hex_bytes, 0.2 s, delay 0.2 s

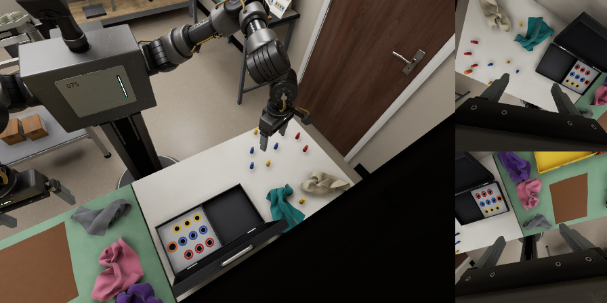R -394 532 176, 0 100 0, -89 0 -45, 110. L 176 611 451, 7 99 -8, -71 0 -70, 86. Base. Camera 1835, 4 84 55, 100 -5 0

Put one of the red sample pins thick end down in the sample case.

80080080080080080000084D61590F83284C71D4A7800800800
